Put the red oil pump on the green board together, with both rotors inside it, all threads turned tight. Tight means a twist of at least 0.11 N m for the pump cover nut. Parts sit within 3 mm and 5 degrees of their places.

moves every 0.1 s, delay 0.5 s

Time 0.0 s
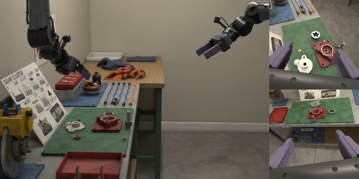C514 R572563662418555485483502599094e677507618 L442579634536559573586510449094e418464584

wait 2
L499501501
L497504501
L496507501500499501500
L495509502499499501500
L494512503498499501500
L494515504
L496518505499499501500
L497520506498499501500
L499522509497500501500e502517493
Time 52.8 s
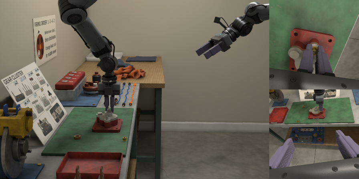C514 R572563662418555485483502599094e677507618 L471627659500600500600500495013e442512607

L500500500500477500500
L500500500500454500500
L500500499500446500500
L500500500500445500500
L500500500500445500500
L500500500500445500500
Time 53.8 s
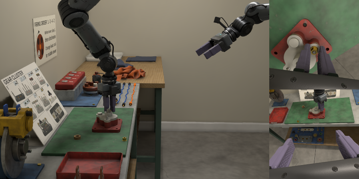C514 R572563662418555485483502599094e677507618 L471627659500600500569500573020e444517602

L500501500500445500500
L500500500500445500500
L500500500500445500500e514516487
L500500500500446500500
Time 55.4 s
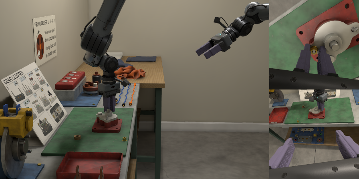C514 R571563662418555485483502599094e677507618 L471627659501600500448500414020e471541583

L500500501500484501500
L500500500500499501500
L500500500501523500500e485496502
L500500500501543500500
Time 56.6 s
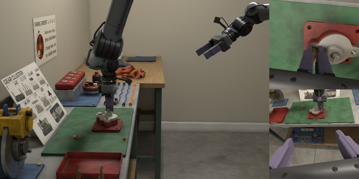C514 R571563662418555485483502599094e677507618 L471627659500600500465500406012e470540582

L500500500500553500500
L500500500500553500500
L500500500500553500500
L500500500500553500500
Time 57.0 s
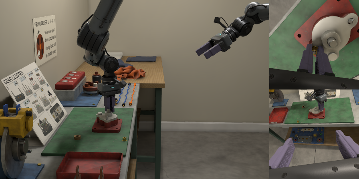C514 R571563662418555485483502599094e677507618 L471627659500600500408500461012e459534587

L500500500500553500500
L500500500501553500500
L500500500501553500500
L500500500500553500500
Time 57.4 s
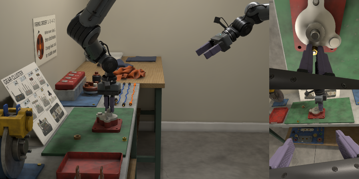C514 R571563662418555485483502599094e677507618 L471627659500600500408501540012e452528593

L500500500500553500500
L500500500500553500500
L500500500501553500500
L500500500501551500500
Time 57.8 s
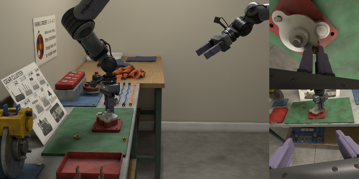C514 R571563662418555485483502599094e677507618 L471627659501600500466500594012e447522597

L500500500500544500500
L500500500500537500500
L500500500500533500500
L500500500500530500500
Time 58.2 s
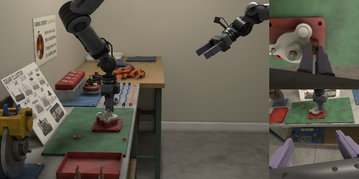C514 R571563662418555485483502599094e677507618 L471627659500600500545500590012e444517602

L500500500500519500500
hold
hold
L500500500500501500510
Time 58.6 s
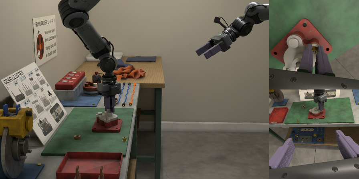C514 R572563662418555485483502599094e677507618 L471627659500600500589500546013e443514605

L500500500500501500507
hold
hold
L500498500501499500500
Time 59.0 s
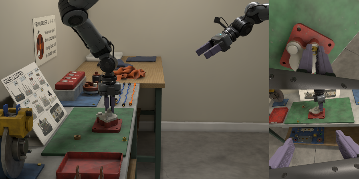C514 R572563662418555485483502599094e677507618 L471627659500600500597500525013e443513606

L500487499501494500500
L501476496500487500500
L504473486499472500500
L509478473499459500516
L512488464500453500500
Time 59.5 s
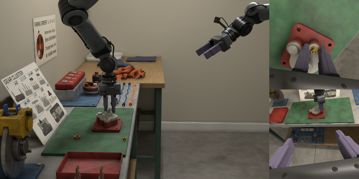C514 R572563662418555485483502599094e677507618 L471627659500600500597500525023e442513606

L513497460500452500500
L513503460500452500500
L513507460500452500500
L513510460500452500500
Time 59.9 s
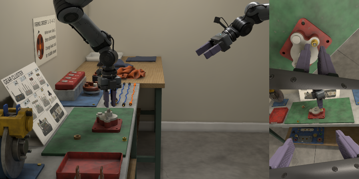C514 R571563662418555485483502599094e677507618 L473617655500600500584500554020e437509600

L513512461500452500500
L513514462500452499500
L512516462500452499500
L511517464500454500500
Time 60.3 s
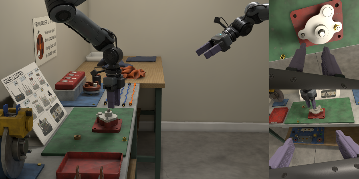C514 R572563662418555485483502599094e677507618 L478616638500600500528500596036e433510588

L511517468500457500500
L509516475500464500500
L506514481500472500500
L503509490500484500500
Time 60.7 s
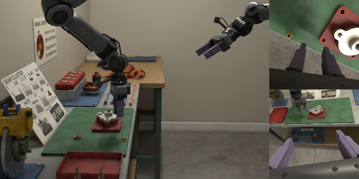C514 R572563662418555485483502599094e677507618 L484622620500600500456500590036e434512577

hold
L499500501
hold
L500502500500501500493
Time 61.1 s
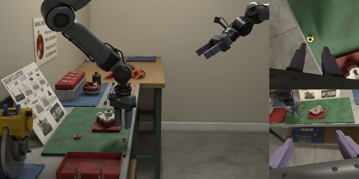C514 R572563662418555485483502599094e677507618 L488629608500600500413500549036e437516567

L500510500
L501518501
L502519501
L501515501
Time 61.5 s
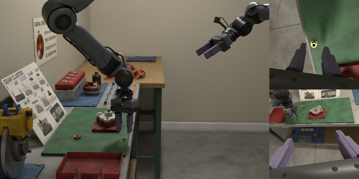C514 R571563662418555485483502599094e677507618 L489631606500600500409500541036e437516566

L499508500
hold
hold
L500500500500500499470
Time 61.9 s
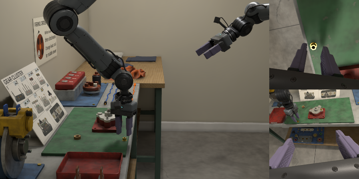C514 R572563662418555485483502599094e677507618 L489636606500600500409500541029e440520566

hold
hold
L500500500
hold
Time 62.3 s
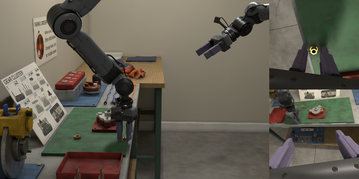C514 R571563662418555485483502599094e677507618 L489639606500600500409500542029e441521566

hold
hold
hold
L499490502500494500500
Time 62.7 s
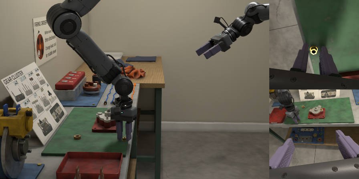C514 R572563662418555485483502599094e677507618 L489639606501600500409501542013e441521566

L497479506500486500500
L490474515500476500500
L486473524500466500500
L482474531500461500500
L479478534500459500500e503504503
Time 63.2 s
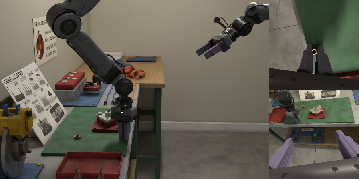C514 R572563662418555485483502599094e677507618 L489638607501600500408501538012e440520566

L478481536500459500500e505507507
L479485536500461500500
L481491531500465500500
L484497526500471500500
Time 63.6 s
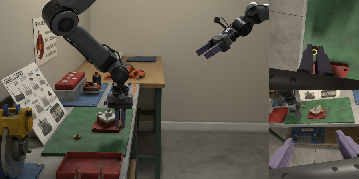C514 R572563662418555485483502599094e677507618 L483626616500600501400500492012e439518564

L489505518500479500500
L495509510500486500500
L498507504500493500500
hold
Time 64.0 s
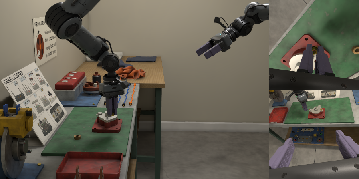C514 R572563662418555485483502599094e677507618 L474619631500600501421501438012e442522567

hold
hold
hold
L500501499
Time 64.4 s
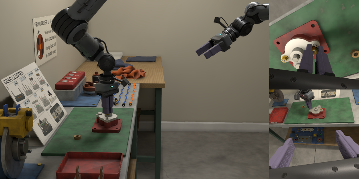C514 R572563662418555485483502599094e677507618 L470622636500600501438501422012e446525569

L500501499500500501500
L500502499
L500504500
L500505500
L500504500
L500504500
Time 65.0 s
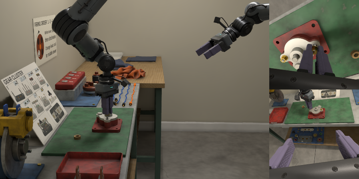C514 R572563662418555485483502599094e677507618 L470622636500600501438501422012e446525569

L500505500
L500505500
L500504500
L500500500
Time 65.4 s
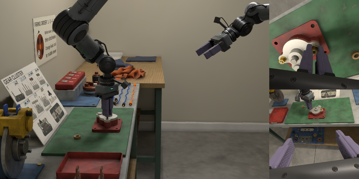C514 R572563662418555485483502599094e677507618 L470624636499600501438500422012e446526569

hold
hold
hold
hold
